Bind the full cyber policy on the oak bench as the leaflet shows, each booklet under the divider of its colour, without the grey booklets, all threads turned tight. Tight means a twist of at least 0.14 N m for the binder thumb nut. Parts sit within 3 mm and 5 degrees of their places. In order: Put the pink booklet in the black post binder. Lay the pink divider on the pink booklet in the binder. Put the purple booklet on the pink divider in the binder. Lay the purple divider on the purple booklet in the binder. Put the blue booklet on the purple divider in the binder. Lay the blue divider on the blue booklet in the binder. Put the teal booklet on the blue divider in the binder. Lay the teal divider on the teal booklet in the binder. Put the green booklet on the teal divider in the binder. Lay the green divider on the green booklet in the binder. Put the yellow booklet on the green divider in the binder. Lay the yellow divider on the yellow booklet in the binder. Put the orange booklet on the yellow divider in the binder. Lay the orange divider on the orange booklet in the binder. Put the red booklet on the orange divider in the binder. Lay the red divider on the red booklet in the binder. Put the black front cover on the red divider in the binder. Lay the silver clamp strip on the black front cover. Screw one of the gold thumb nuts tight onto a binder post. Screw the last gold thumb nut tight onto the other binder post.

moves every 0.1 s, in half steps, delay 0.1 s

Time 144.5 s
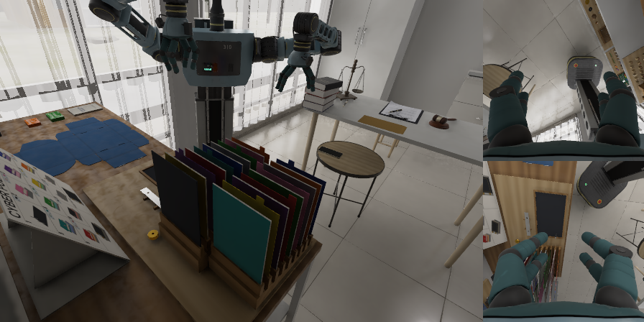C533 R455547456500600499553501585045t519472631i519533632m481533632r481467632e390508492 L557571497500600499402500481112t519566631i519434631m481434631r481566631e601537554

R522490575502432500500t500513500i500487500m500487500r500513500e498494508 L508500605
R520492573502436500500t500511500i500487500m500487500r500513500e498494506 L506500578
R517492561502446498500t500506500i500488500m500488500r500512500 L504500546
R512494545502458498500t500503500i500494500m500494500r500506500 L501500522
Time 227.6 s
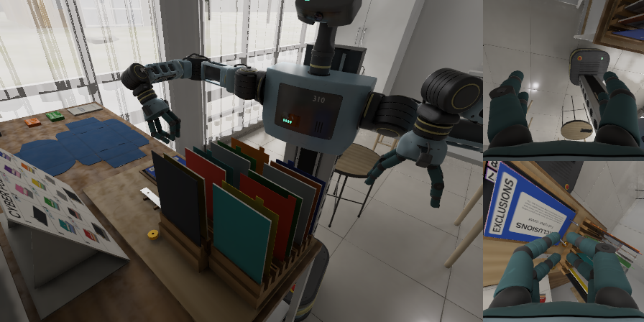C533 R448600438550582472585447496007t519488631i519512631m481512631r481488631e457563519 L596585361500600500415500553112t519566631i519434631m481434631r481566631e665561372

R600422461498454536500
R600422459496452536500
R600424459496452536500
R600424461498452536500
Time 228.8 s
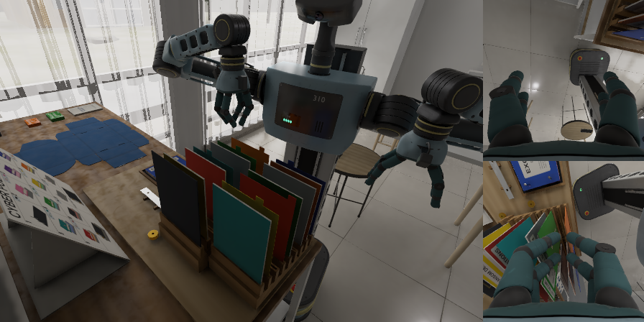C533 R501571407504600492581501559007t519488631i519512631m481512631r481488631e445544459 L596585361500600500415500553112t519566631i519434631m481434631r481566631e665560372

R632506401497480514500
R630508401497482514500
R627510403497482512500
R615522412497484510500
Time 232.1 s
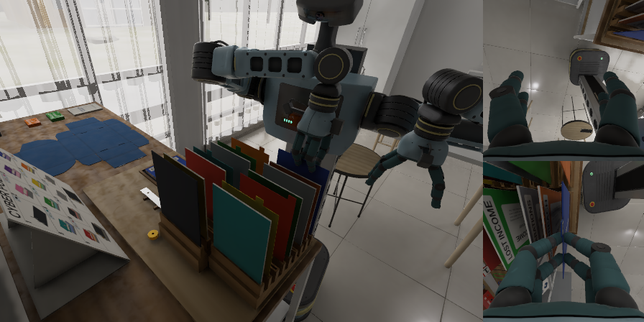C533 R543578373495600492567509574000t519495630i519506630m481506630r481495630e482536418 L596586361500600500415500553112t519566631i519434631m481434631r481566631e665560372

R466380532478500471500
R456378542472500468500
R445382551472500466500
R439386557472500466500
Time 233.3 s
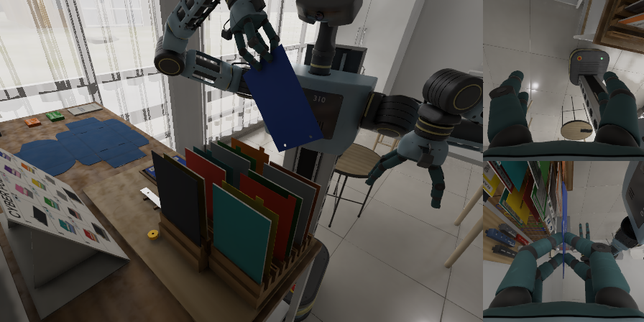C533 R513529400545576454572500570000t519495630i519506630m481506630r481495630e446542458 L596586361500600500415500553112t519566631i519434631m481434631r481566631e665561372

R391518590506512472500
R393520592506510472500
R393520590506510472500
R393520590506510472500
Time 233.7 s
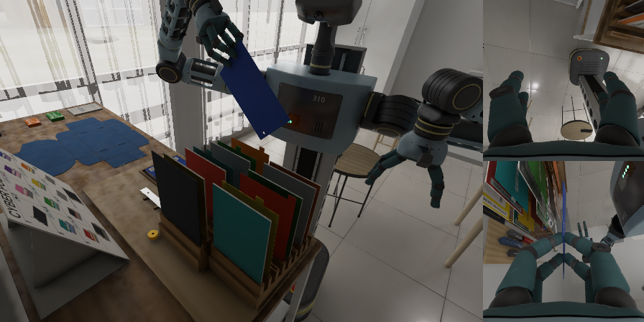C533 R494531416555568451575486564000t519495630i519506630m481506630r481495630e442554484 L596585361500600500415500553112t519566631i519434631m481434631r481566631e665561372

R393520590506512472500
R393520590504512472500e567500630
R393520588504512472500
R399528581506512470500
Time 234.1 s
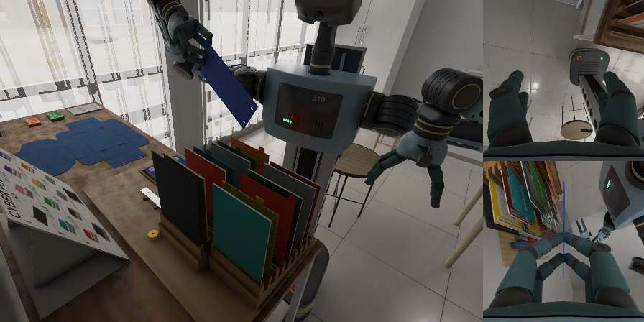C533 R475535431562559448576471559000t519495630i519506630m481506630r481495630e452558511 L596585361500600500415500553112t519566631i519434631m481434631r481566631e665561372

R410542565510512468500
R426564544514512467500
R441582521518512465500
R452596505522514461500
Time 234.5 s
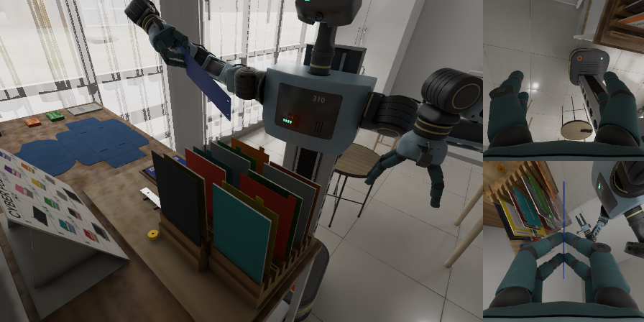C533 R459541443569548445572455552000t519495630i519506630m481506630r481495630e461557523 L596585361500600500415500553112t519566631i519434631m481434631r481566631e665561372

R458602498522514461500
R460604498522514461500t500521487m500468476r500530478
R462604498522514461500e492502494
R462604498522514461500e489504489
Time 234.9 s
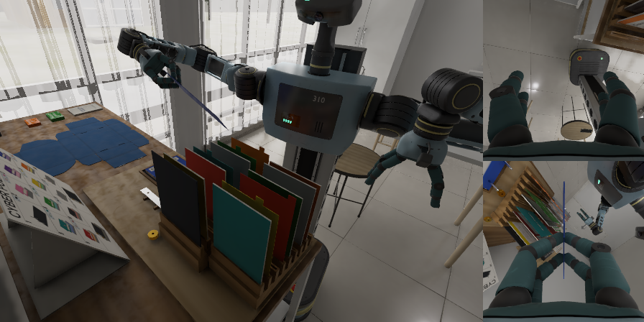C533 R451558444575536445562432540000t519495630i519506630m481506630r481495630e463556525 L596585361500600500415500553112t519566631i519434631m481434631r481566631e665561372

R462602496522514461500e479508481
R462602496522514461500e473510475
R462602496524514461500e472512470
R462604498522516461500e468518466
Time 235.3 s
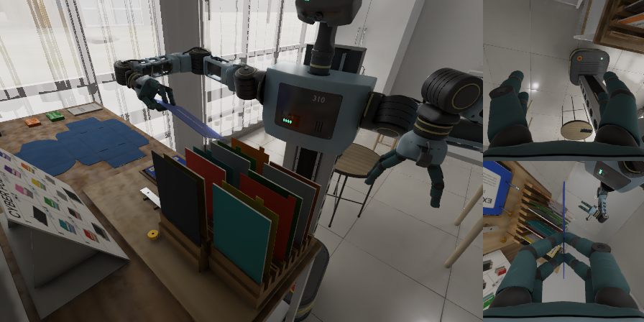C533 R443576443578524443545414525000t519495630i519506630m481506630r481495630e460557522 L596585361500600500415500553112t519566631i519434631m481434631r481566631e665561372

R462604498522516461500
R462602498522514461500
R464602496522514461500
R466598496520512465500i500467475
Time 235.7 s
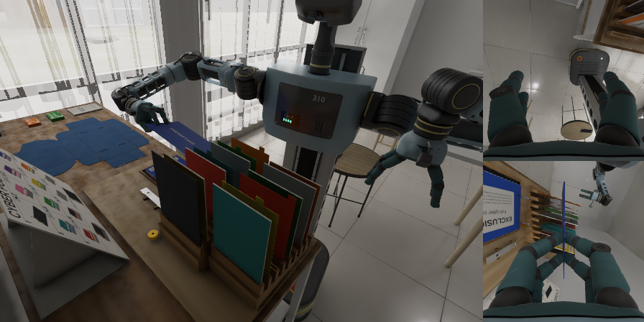C533 R436594442578512438523403510000t519495630i519506630m481506630r481495630e454561515 L596585361500600500415500553112t519566631i519434631m481434631r481566631e665560372

R472588496518512471500
R482570497513508481500
R492546500
R498524500502502496500
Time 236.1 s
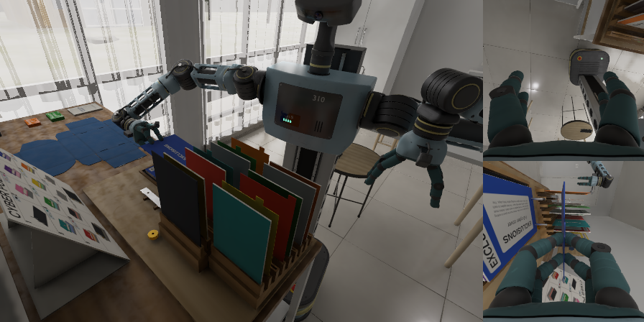C533 R430611442575504434504400499000t519495630i519506630m481506630r481495630e448568505 L596585361500600500415500553112t519566631i519434631m481434631r481566631e665560372

R502510500
hold
hold
hold
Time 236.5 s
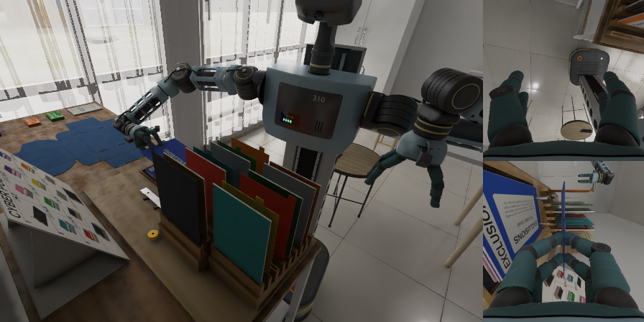C533 R430614441575503433502400498000t519495630i519506630m481506630r481495630e447570503 L596585361500600500415500553112t519566631i519434631m481434631r481566631e665560372

hold
hold
R502496500
R504496498
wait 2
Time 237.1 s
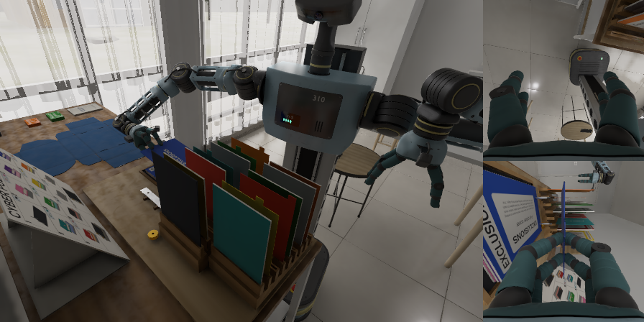C533 R430614441574503433502400498000t519495630i519506630m481506630r481495630e447569504 L596585361500600500415500553112t519566631i519434631m481434631r481566631e665560372

hold
R502502508
R499506514502500502500
R499510524504500504500
R498512530506500506500
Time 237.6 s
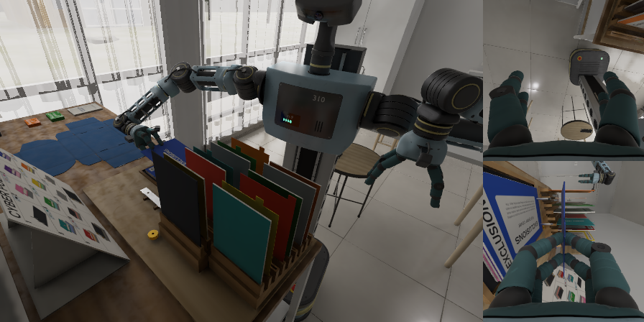C533 R430614442574504433503400497000t519495630i519506630m481506630r481495630e448569504 L596585361500600500415500553112t519566631i519434631m481434631r481566631e665560372

R498512528
R499510524504500504500
R499506514
R502508506t500520488i500467474r500530479
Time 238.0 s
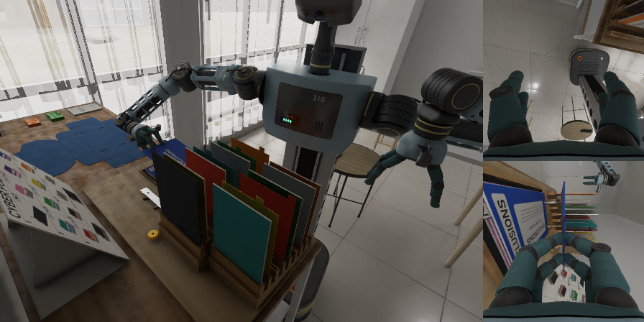C533 R429617447574508433506400494000t519495630i519506630m481506630r481495630e448569505 L596585361500600500415500553112t519566631i519434631m481434631r481566631e665560372

R502530502
R502550500
R502546500
hold
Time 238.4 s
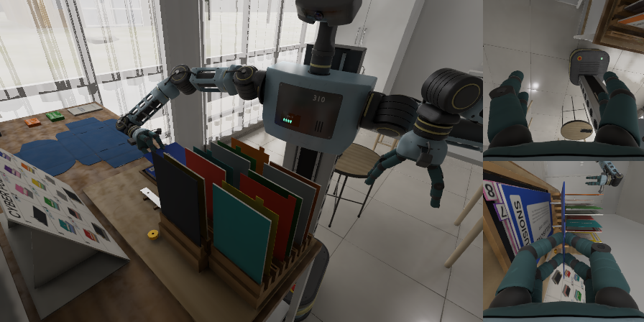C533 R429623447574508433506400494000t519495630i519506630m481506630r481495630e447571503 L596585361500600500415500553112t519566631i519434631m481434631r481566631e665560372

hold
hold
hold
R502502500
